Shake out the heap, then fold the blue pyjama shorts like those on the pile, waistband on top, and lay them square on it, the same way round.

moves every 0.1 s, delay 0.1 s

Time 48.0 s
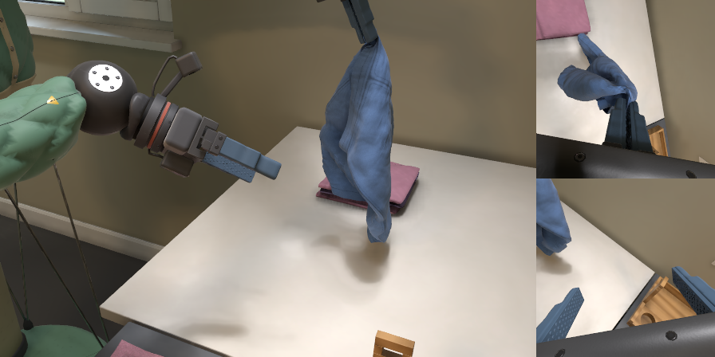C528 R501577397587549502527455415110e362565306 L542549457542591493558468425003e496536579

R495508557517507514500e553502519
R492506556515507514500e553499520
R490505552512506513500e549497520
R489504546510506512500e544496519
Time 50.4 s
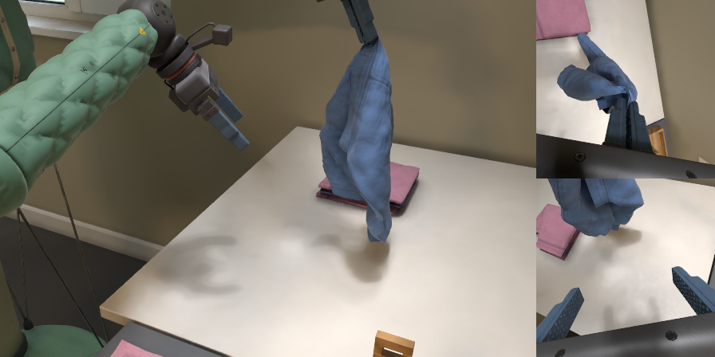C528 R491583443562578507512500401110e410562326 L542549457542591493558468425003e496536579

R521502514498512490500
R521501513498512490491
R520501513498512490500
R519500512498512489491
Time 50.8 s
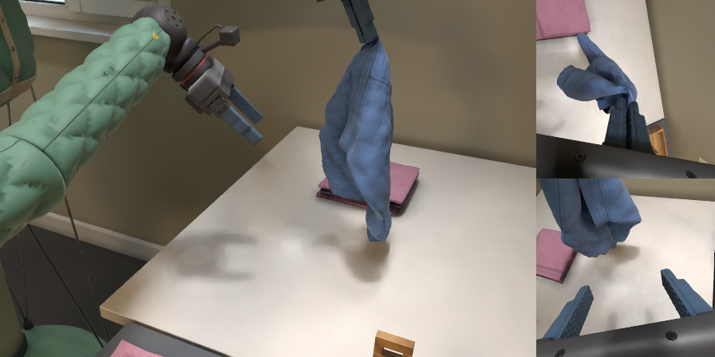C528 R499584448571571497498497400085e417567334 L542549457542591493558468425003e496536579

R520500512497512489500e521511528
R520500512497512489491e520510527
R519500512498512489500e520509530
R518501512498512489492
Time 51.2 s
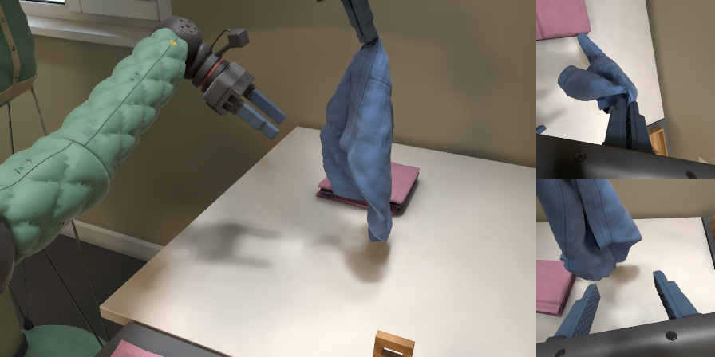C528 R509585454579557480478496402067e427572349 L542549457542591493558468425003e496536579

R519500513498512489500
R519500512498512489491
R518500512498512489500
R516500511498511490500e515506528
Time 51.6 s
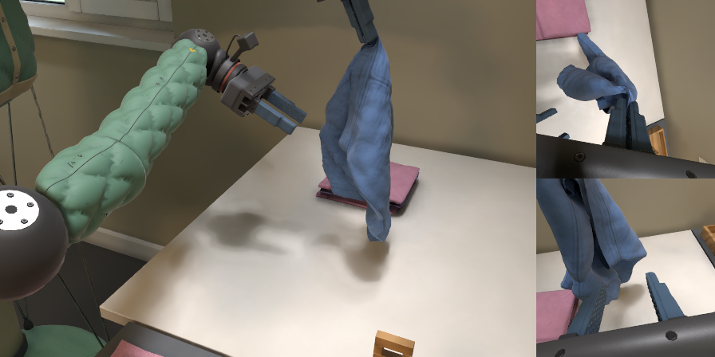C528 R517586459582544464461498408050e434576362 L542549457542591493558468425003e496535579

R510499507499506494500e510502517
Re504500506
hold
hold
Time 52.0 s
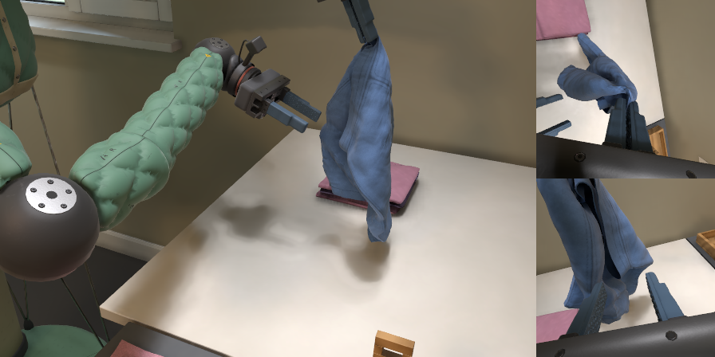C528 R521586461582538457454499411050e437577366 L543549458542591493558468425003e496536579

hold
hold
hold
hold
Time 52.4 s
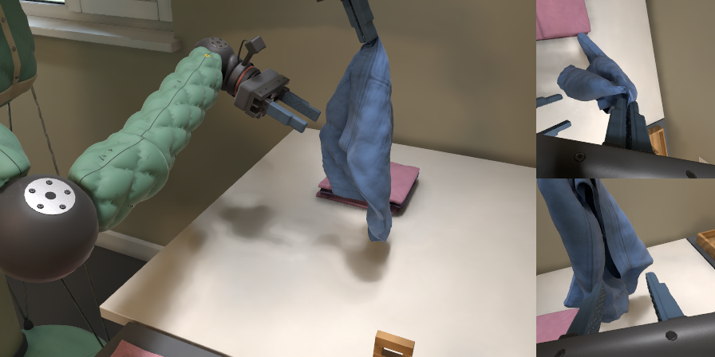C528 R521586461582538457454500411050e437576366 L542549457542591493558468425003e496536579

hold
hold
hold
hold
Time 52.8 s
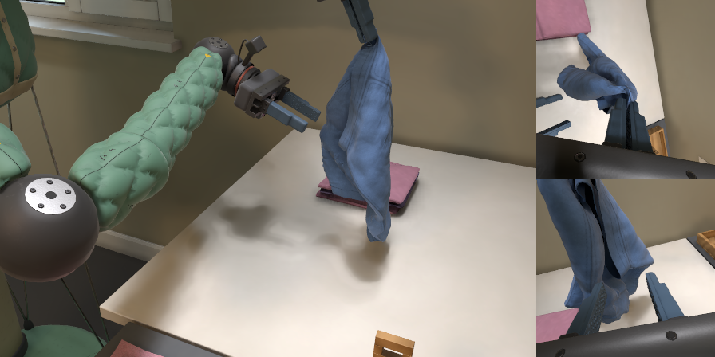C528 R521586461582538457454500411050e437576366 L542549457542591493558468425003e496536579

hold
hold
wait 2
R502504496499502497500
R505509493497504494497
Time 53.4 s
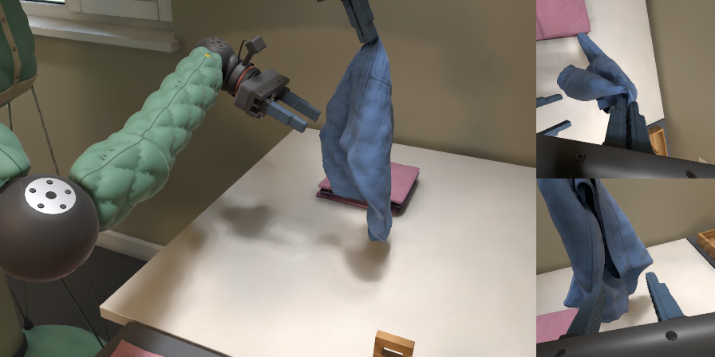C528 R521586461582537457454500411050e437576366 L542549457542591493558468425003e496536579

R508511492496505493500
R510510492496504493500
R512507491496504493500e502500504
R512505490497503494500e503498503
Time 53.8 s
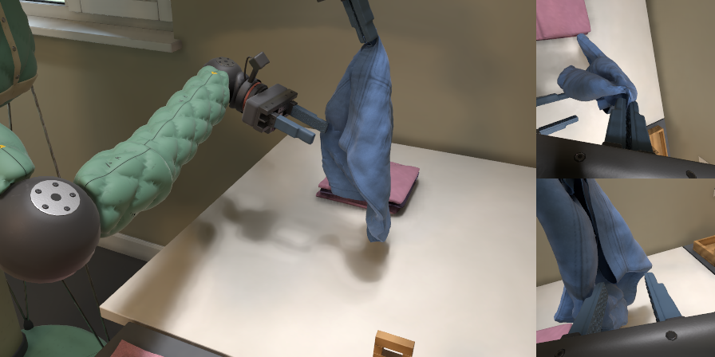C528 R525591458582527450448500414047e437578367 L543549457542591493558468425003e496536579

R513503491498502497500e502498502
R514503491e501499501
R514501490e501498500
R514502489500500500497e500499498
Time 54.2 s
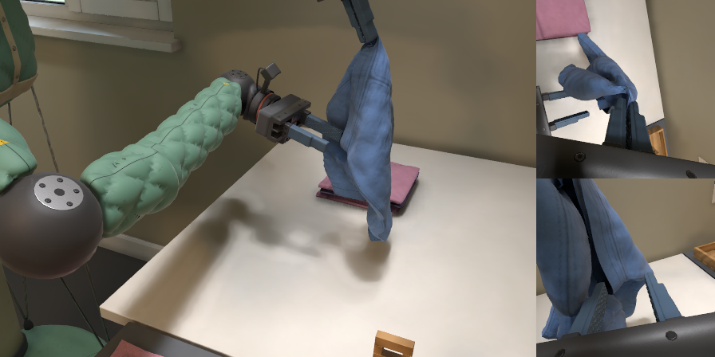C528 R532593455582522447446500416047e438577368 L542549457542591493558468425003e496535579

R513501488e499499497
R510501488e498499496
R505500491e499499497
hold
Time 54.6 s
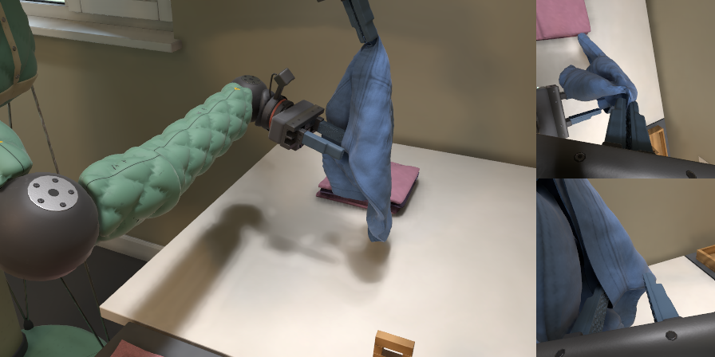C528 R537594450582523447446499416044e437576366 L542549457542591493558468425003e496535579

hold
hold
hold
hold
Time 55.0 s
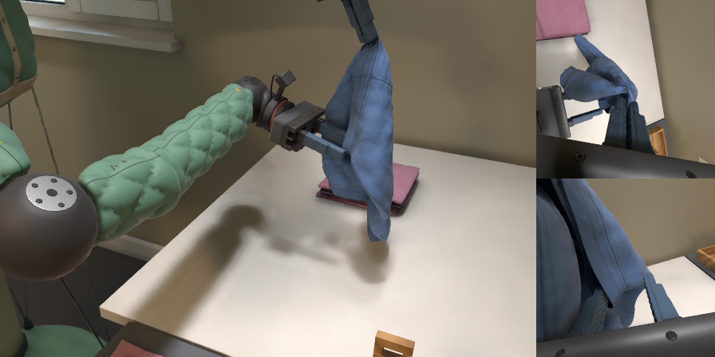C528 R537594450582523447446499416044e437576365 L542549458542591493558468425003e496536579

hold
hold
hold
R498498498
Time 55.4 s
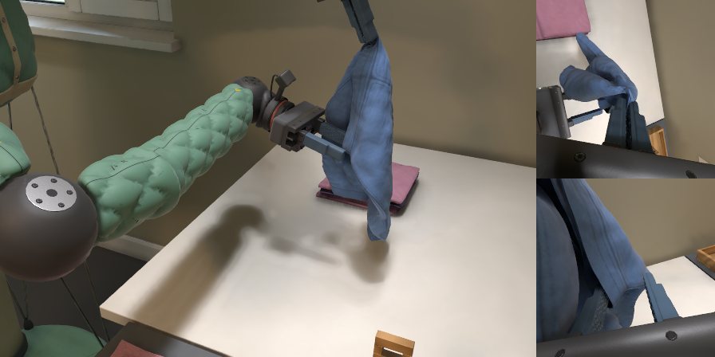C528 R537594450582523447446499416044e437576365 L542549457542591493558468425003e496536579

hold
hold
R499499500
hold
hold
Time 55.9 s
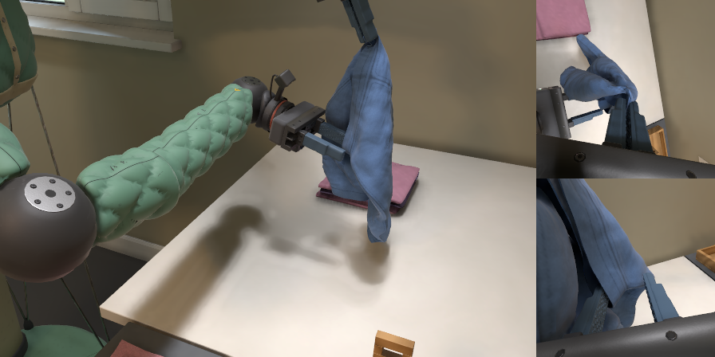C528 R537594449582523447446499416044e437576365 L542549457542591493558468425003e496536579

R500498500500500500489
R502498502500500500478
R502499503
R502499503501500499476
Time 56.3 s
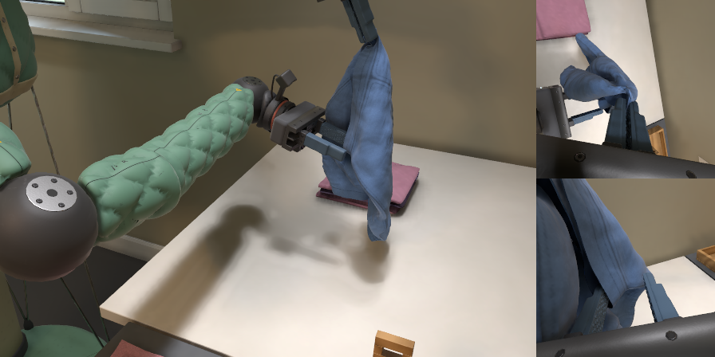C528 R538594450582523447446499416036e437576366 L542549457542591493558468425003e496536579

R502499502
R503499502500500500494
R502499502500500500494
R502499502500500500500
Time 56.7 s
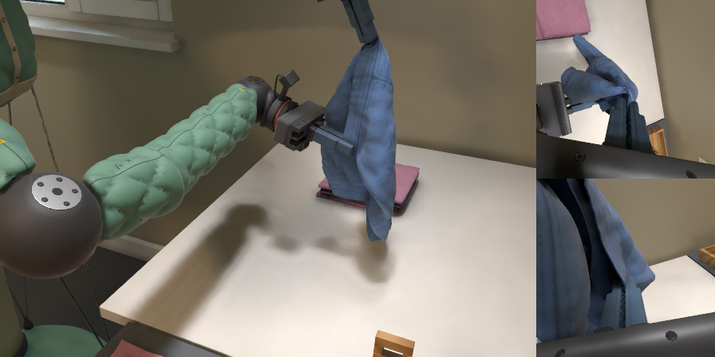C528 R539595451582523447446500416003e438576367 L542549457542591493558468425003e496536579

hold
hold
hold
hold
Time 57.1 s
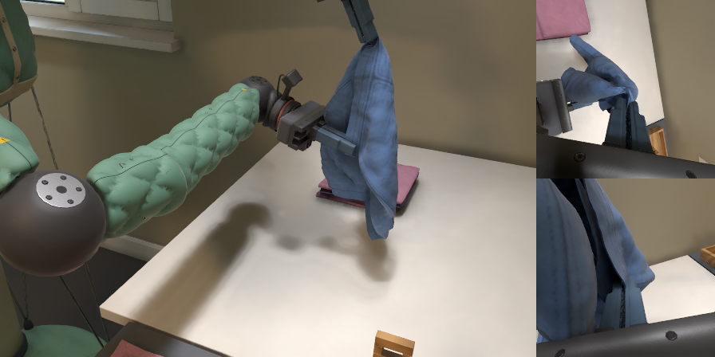C528 R540595452582523447446500416003e438576368 L542549457542591493558468425003e496536579

hold
R499498500
hold
hold
hold
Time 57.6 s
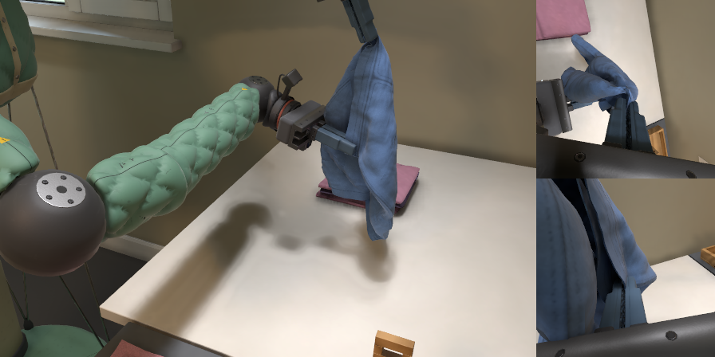C528 R540595452582523447446500416003e439576368 L542549457542591493558468425003e496536579

hold
hold
R493497490498495505500 L496497500501506499500
R488495482497491510500e490486470 L495497501502512498500
R486492479497489512500e488481465 L494497501502515498500
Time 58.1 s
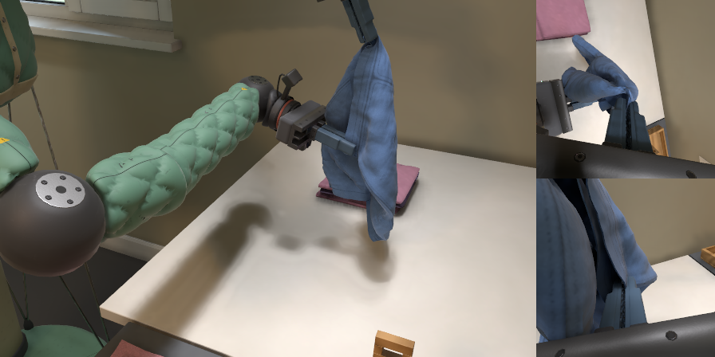C528 R539595451583524449448498415003e438576366 L542549458542590492555468423003e496535580

R486492483497489512500 L494497500502515498500
R487492485496488512500 L494498501503515498500
R488493485496488513500 L494498501503515498500
R488492486497489513500 L495498501503515498500
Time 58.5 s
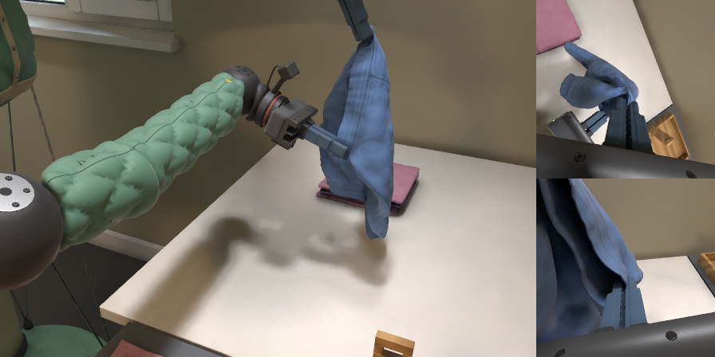C528 R533592443585538463466484407003e431566349 L540548458542590486534470411003e494534585

R488490485497489513500e490478475 L495498501502515497500e498498507
R488489486496489512500e491477476 L494498501502515497500
R488488486496489512500e491476477 L494497501502515497500
R488489487497489513500 L494497501503515498500
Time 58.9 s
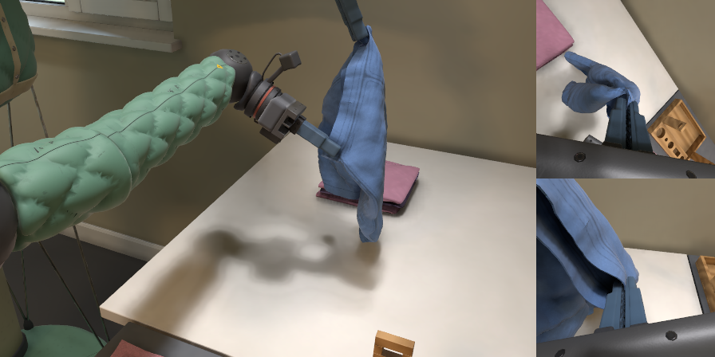C528 R529588437582551474485474404003e426557338 L539548459542589480513472405003e493533590

R489487487497489513500 L494497501503515498500
R489487487496489513500 L495498501503515498500
R489486488496489512500 L495498502502515498500
R489486489497488512500 L495498502502515498500
